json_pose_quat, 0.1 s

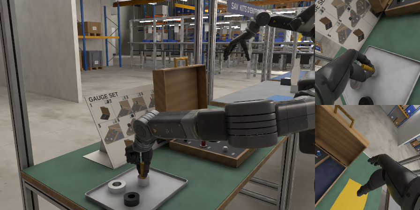R 436 -332 390, 0 0 -100, 100 0 0, 96, tips 15 -12 123, 21 106 124, 4 106 125, -13 107 122, -28 104 102. L 522 394 49, 0 0 -100, -81 59 0, 10, tips 15 -33 124, 24 -56 126, 6 -59 125, -9 -41 61, -21 -40 55. Base. Camera 44 1071 473, 51 -83 -23, -85 -53 0
{"right": {"position": [0.436, -0.332, 0.390], "rotation": [0.002, -0.707, -0.707, 0.000], "gripper": 0.096, "thumb": [0.015, -0.012, 0.123], "index": [0.021, 0.106, 0.124], "middle": [0.004, 0.106, 0.125], "ring": [-0.013, 0.107, 0.122], "little": [-0.028, 0.104, 0.102]}, "left": {"position": [0.522, 0.394, 0.049], "rotation": [0.002, 0.452, -0.892, -0.001], "gripper": 0.010, "thumb": [0.015, -0.033, 0.124], "index": [0.024, -0.056, 0.126], "middle": [0.006, -0.059, 0.125], "ring": [-0.009, -0.041, 0.061], "little": [-0.021, -0.040, 0.055]}, "base": [0.000, 0.000, 0.000]}

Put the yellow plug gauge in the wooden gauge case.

{"left": {"position": [0.521, 0.383, 0.067], "rotation": [0.002, 0.450, -0.893, -0.001], "gripper": 0.000, "thumb": [0.016, -0.046, 0.120], "index": [0.023, -0.049, 0.123], "middle": [0.006, -0.054, 0.123], "ring": [-0.010, -0.041, 0.059], "little": [-0.021, -0.040, 0.054]}}
